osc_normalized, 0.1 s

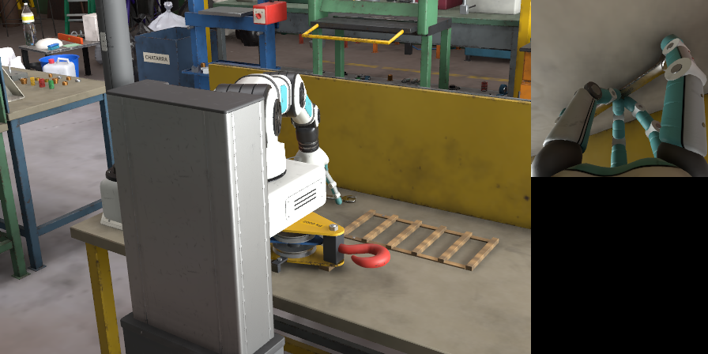R 769 320 19, 20 4 -98, 97 16 20, 3, tips 0 -10 143, 89 -29 145, 6 13 146, -4 3 141, -89 -29 145. Base. Camera -917 -789 833, 74 57 -35, 59 -80 -4

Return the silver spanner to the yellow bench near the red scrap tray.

[0.000, 0.000, 0.000, 0.000, 0.000, 0.000, 1.00, 0.000, -0.044, 0.025, 0.050, -0.013, -0.031, 0.025, 0.044, 0.025, -0.025, 0.031, 0.025, -0.050, -0.019, -0.031, 0.000, 0.000, 0.000]
